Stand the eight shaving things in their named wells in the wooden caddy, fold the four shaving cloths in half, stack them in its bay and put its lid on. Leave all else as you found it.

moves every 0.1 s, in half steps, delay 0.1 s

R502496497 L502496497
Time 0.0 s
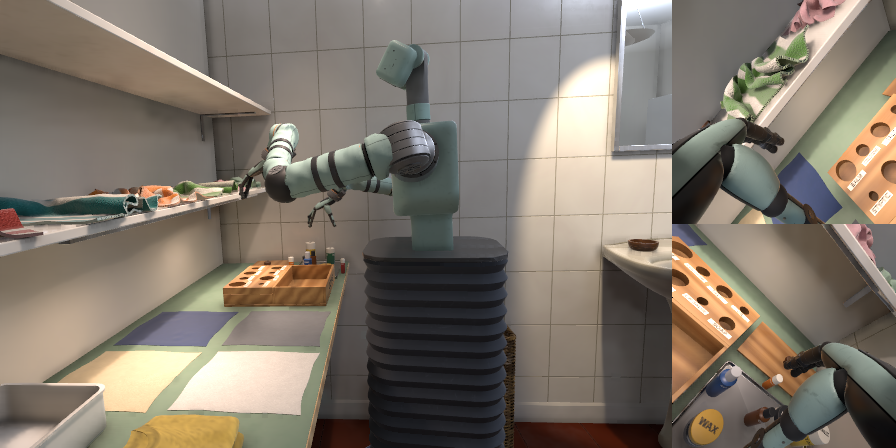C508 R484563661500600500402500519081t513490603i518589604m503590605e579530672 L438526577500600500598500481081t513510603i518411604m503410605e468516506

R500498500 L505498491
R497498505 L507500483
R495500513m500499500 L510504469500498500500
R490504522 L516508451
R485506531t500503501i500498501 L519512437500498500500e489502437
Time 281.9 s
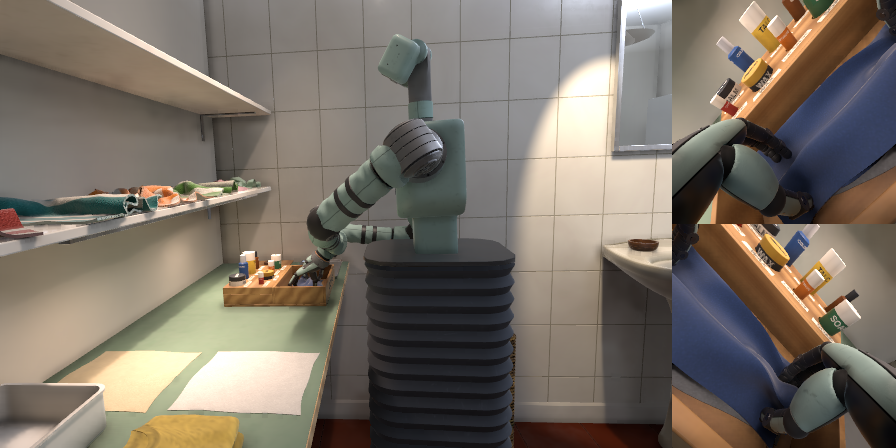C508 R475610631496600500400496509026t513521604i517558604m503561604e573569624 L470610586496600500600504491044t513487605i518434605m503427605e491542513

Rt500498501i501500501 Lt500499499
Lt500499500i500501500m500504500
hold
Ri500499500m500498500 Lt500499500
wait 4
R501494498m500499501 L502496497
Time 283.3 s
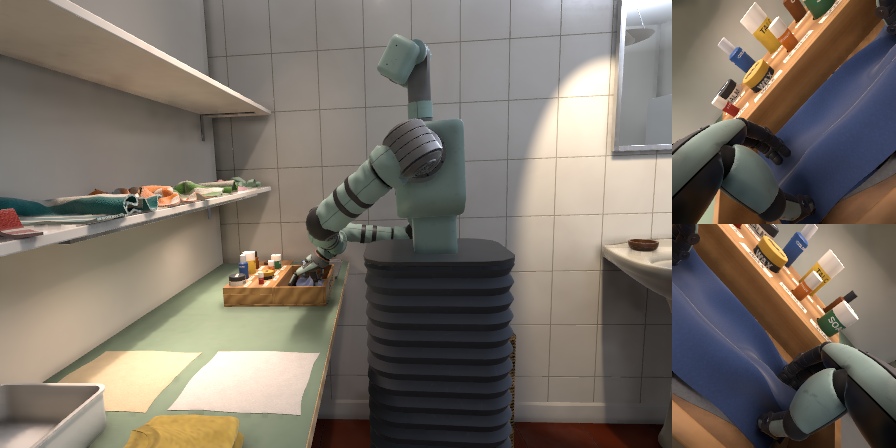C508 R475609632496600500400496509033t513516605i518562605m503562605e573569624 L470609586496600500599504491047t513491604i518431605m503431605e491542512

Rt500485500i500515500m500516500 Lt500510500i500489500m500489500
Rt500485500i500514500m500514500 L501496498
Lm500497500
hold
Lt500501500
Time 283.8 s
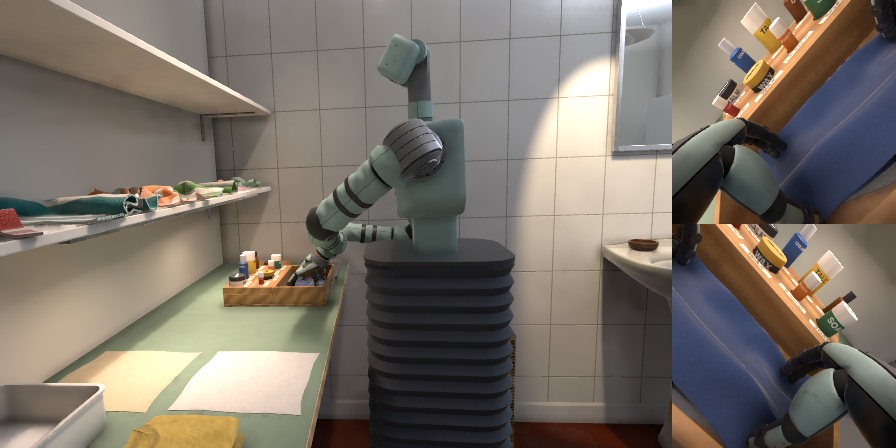C508 R475609632496600500400496509067t513499605i518579605m503579606e573569625 L470609586496600500599504491068t513501604i518420605m503420605e491541512

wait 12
R501492498 L502492497
R501486498 L502486497
R500478500 L502478497
R500470500t500502500i500499500m500499500 L501470494t500499500i500502500
R499462497t500503500i500497500 L500464491t500498500m500502500
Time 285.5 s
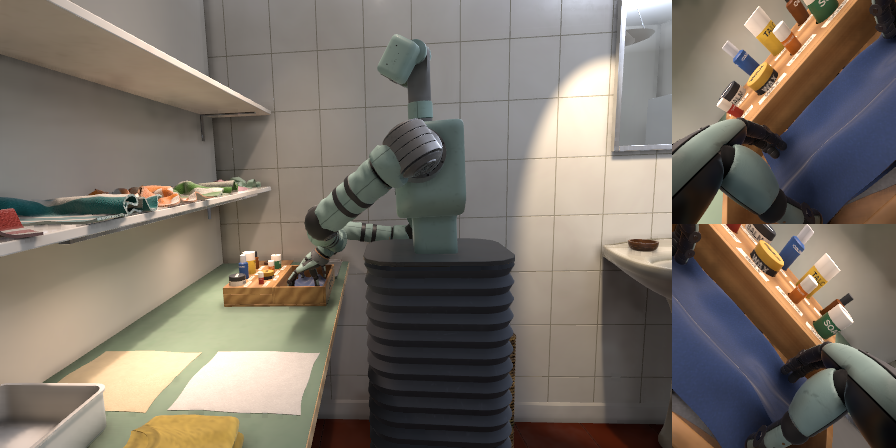C508 R475606632496600500400496509069t513498605i518580605m503580606e572568625 L470607585496600500599504491069t513501604i518420605m503420605e490541511

R498458495t500512501i500492501m500496500 L500460491t500496500i500504500m500503500e482486488
R499458490t500503500i500496500m500496500 L500458488t500495500i500505500m500505500e475476491
R499460486t500503500i500496500m500495500 L500460484t500494500i500507500m500505500e472470489
R500462484t500500499i500498499m500495499 L500462484t500494500m500505500e476474489
R500466484i500497500m500495500 L500466484t500494500i500506500m500505500
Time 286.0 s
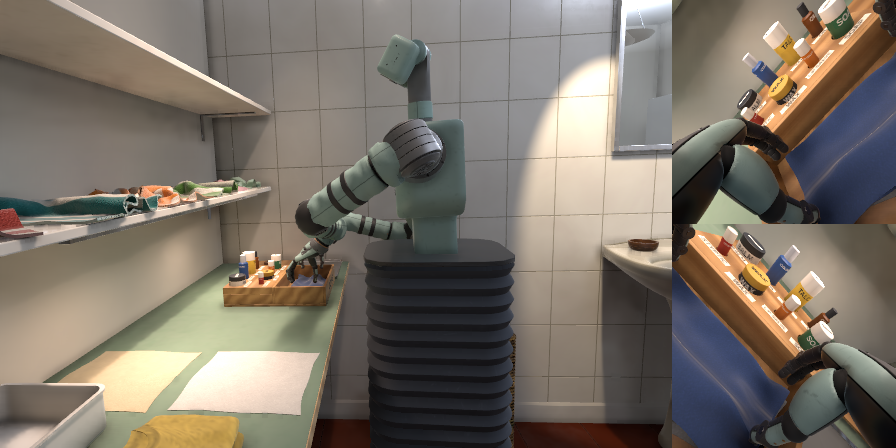C508 R474596630496600500400496509057t513505605i518574606m503575606e571568627 L470596583496600501599504491059t513497604i518426605m503424605e484536508

R501470487t500502500i500496500m500495500 L501472487t500495500m500505500
R501476489t500504500i500496500m500495500 L501478489t500496500i500503500m500505500
R501484494t500504500m500497500 L501484494t500492500i500506500m500503500
R500490496t500504500i500498500 L500488496t500498500i500501500m500502500
Ri500497500m500498500 Lt500492500i500506500m500503500
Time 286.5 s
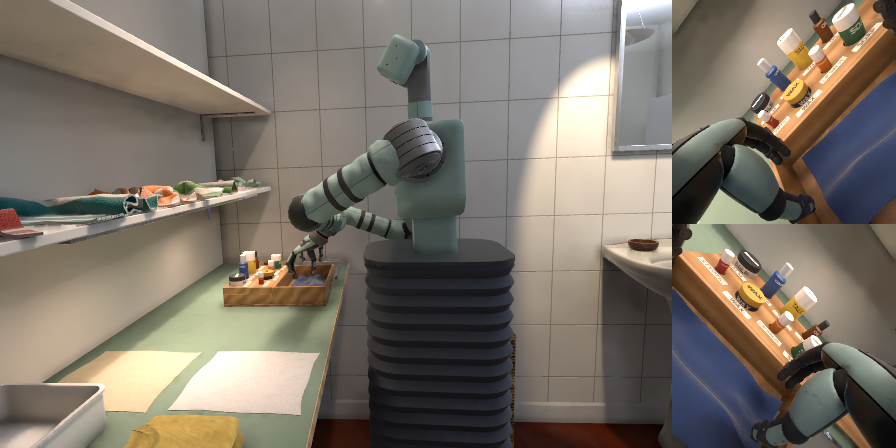C508 R474590627496600500400496509048t513508605i518569605m503568605e569568628 L469590580496600500599504491045t513489604i518432605m504431605e481534505

Rt500512499i500491499m500495499 Lt500502500i500498500m500501500
R502496497t500502500i500498500m500499500
Ri500502500m500501500
Rt500496500 B500501500
Rt500497500 B498508500
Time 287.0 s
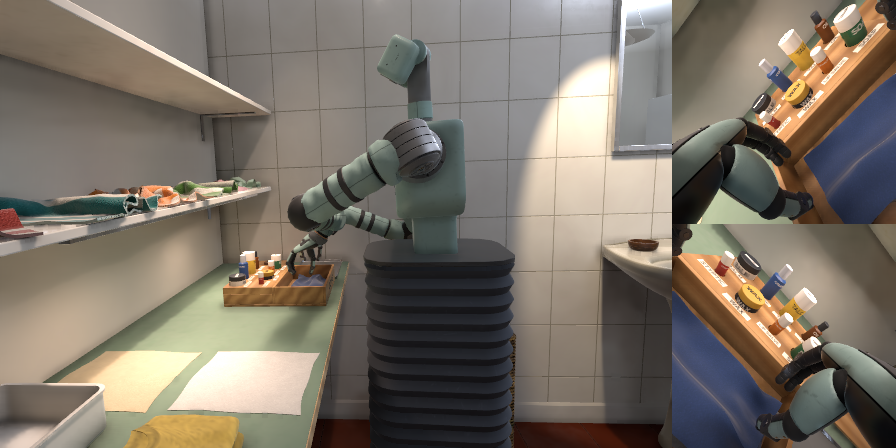C508 R474589627496600500400496509039t513514605i518564605m503566605e569568628 L469589580496600500599504491042t513488604i518433605m504433605e481534505

B496521500
B494535500
R502490485503500499500 L503494483503500499500 B491546500
B490553500
B490555500
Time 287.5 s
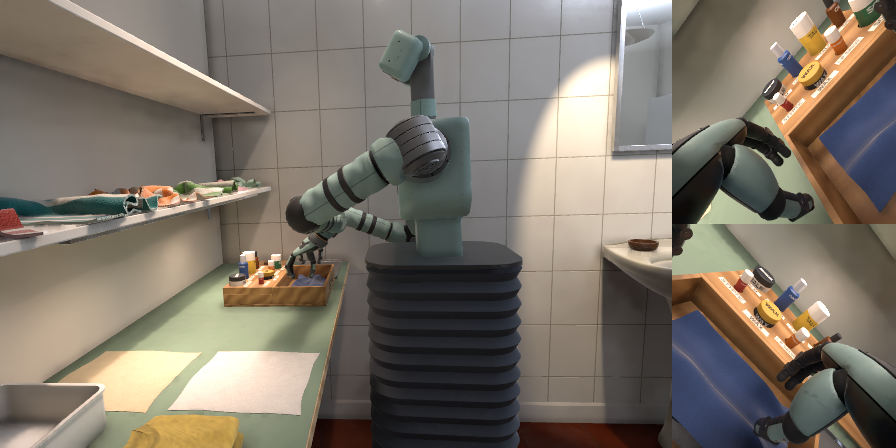C508 R474590613497600500400497509043t513511605i518567605m503567605e569568613 L470590566496600500600504491043t513488604i518432605m504433605e481534489

B490551500
B492543500
B494531500
B497516500
hold
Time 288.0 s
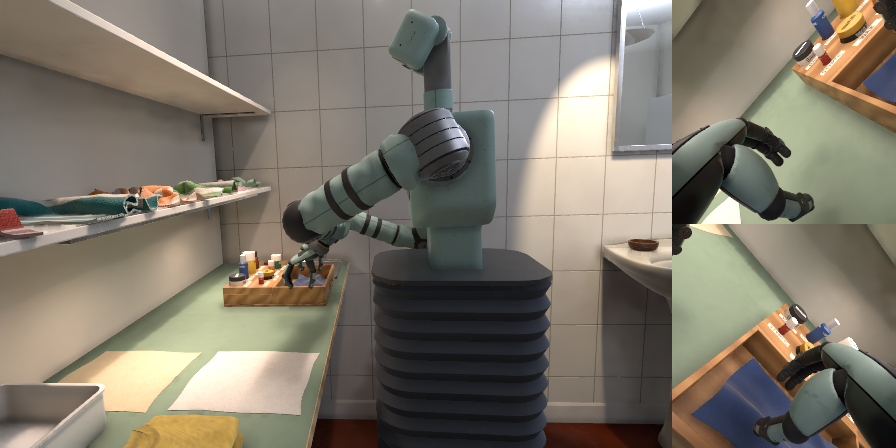C508 R476589586497600501400497509043t513511605i518567605m503567605e570568588 L471589538497600501600504491043t513488604i518432605m504433605e483534464

hold
hold
hold
hold
hold
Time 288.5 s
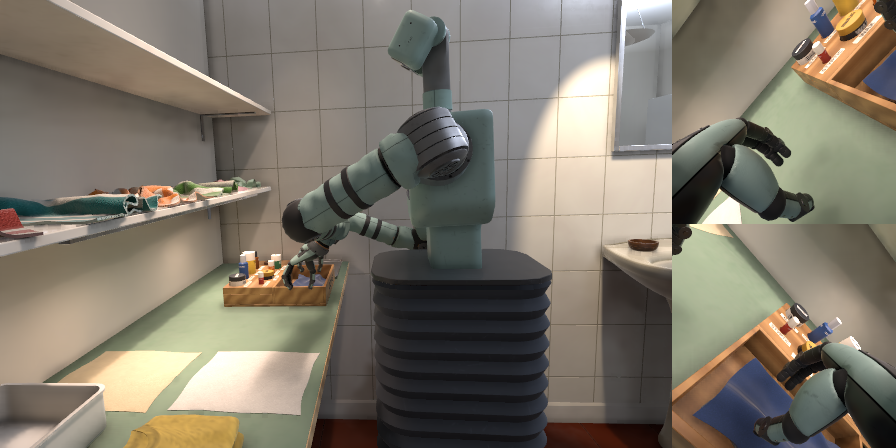C508 R476590587497600500400497509043t513511605i518567605m503567605e570568587 L471590539496600500600504491043t513488604i518432605m504433605e483534463

hold
hold
hold
R502498497 L502498497
R501496487 L501498487
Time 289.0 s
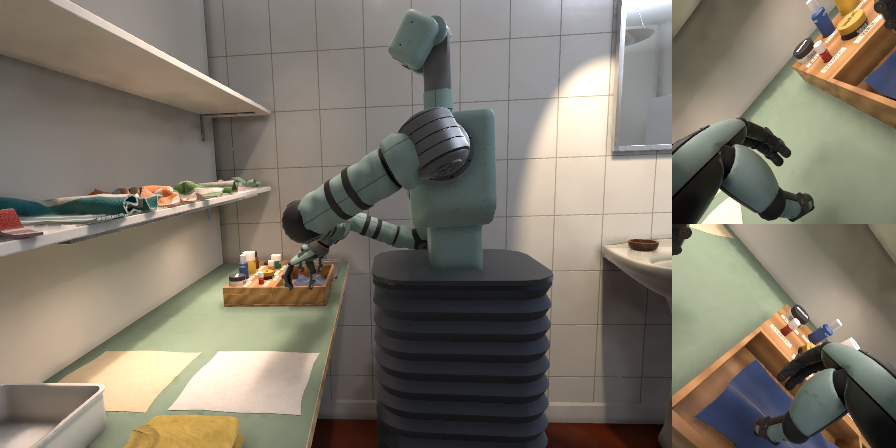C508 R476589586497600500400497509043t513511605i518567605m503567605e570568587 L471590539496600500600504491043t513488604i518432605m504433605e483534463

R500496475 L500498475i500501500
R499498456 L498498458
R497500439t500501500 L495500440t500499500
R495502426i500499500m500499500 L495502424m500501500
R494502416500502500500i500499500m501500500 L494504416e478498424
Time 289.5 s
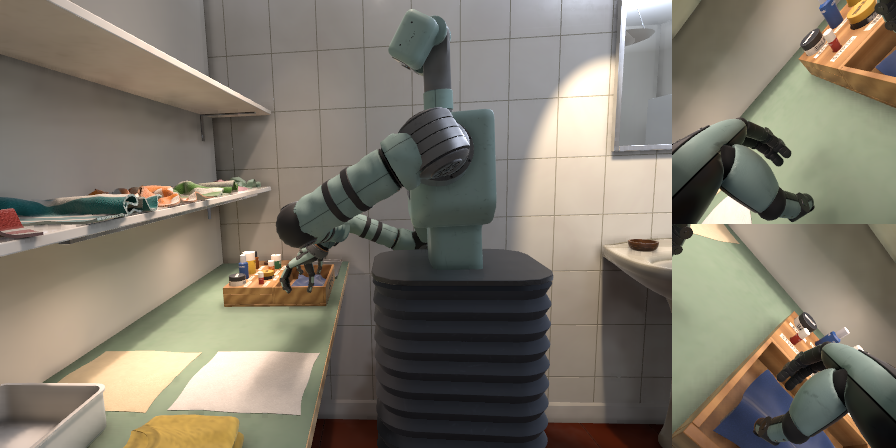C508 R475590577497600500400497509043t513511605i518567605m503567605e569570582 L470590530496600501599504491043t513488604i518433605m504433605e480535455

R494502412t500505500i500497500m500499500 L493504414498502499500t500495500i500503500m500502500e481492423
R496504413t500501500i500499500m500499500 L494504412t500499500i500501500e488492420
R499504412t500505500i500497500m500498500 L494506412t500495500i500503500m500502500e493492418
R499504412t500499500i500501500m500499500e484506471 L496508413t500501500i500500501m500501500e497490418
R500506413i500501500e481502494 L500508413e502490419
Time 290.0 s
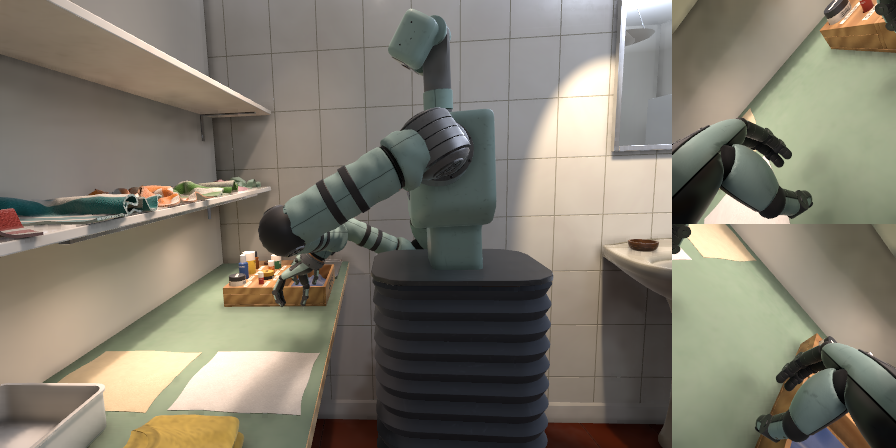C508 R474592554497600501401497510039t513514605i518565605m504566605e565575567 L469592506496600501599504490038t513486604i518435605m504435605e476534432

R504510415i500501500e479500497 L502510414i500499500m500499500e507488422
R504512415e475502495 L504512415e512486422
R505512413e469500494 L504512415e516482422
R505514413e466500488 L505514413e520480424
R506512416e458498488 L505512413e521476425
